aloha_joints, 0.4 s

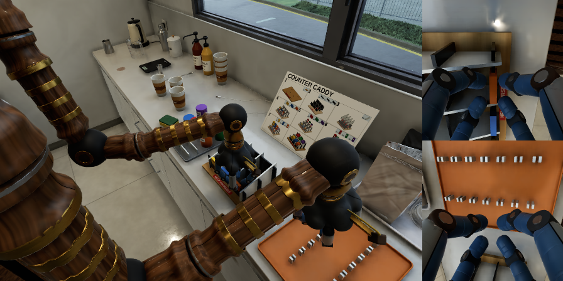R joints -27 -5 38 118 7 -100 -144, 549 -332 1056, 25 2 -97, -68 71 -16, 25, tips 0 -23 179, 22 0 178, 0 22 178, -23 0 178. L joints -86 9 62 95 -9 -98 68, 508 -18 950, 2 1 -100, -71 -70 -2, 31, tips 0 25 179, 25 0 179, 0 -25 179, -25 0 179. Torso joints 668. Base. Camera 174 -486 1641, 36 67 -65, 84 -54 -9
[-1.509, 0.160, 1.080, 1.659, -0.157, -1.716, 1.187, 0.16, 0.000, 0.025, 0.179, 0.025, 0.000, 0.179, 0.000, -0.025, 0.179, -0.025, 0.000, 0.179, -0.463, -0.081, 0.663, 2.062, 0.121, -1.746, -2.507, 0.13, 0.000, -0.023, 0.179, 0.022, 0.000, 0.178, 0.000, 0.022, 0.178, -0.023, 0.000, 0.178, 0.668, 0.000, 0.000, 0.000]

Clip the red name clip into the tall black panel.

[-1.489, 0.040, 1.094, 1.812, -0.051, -1.815, 1.161, 0.16, 0.000, 0.026, 0.179, 0.025, 0.000, 0.179, 0.000, -0.026, 0.179, -0.025, 0.000, 0.179, -0.464, -0.081, 0.662, 2.062, 0.120, -1.746, -2.506, 0.13, 0.000, -0.023, 0.178, 0.022, 0.000, 0.178, 0.000, 0.022, 0.178, -0.022, 0.000, 0.178, 0.668, 0.000, 0.000, 0.000]
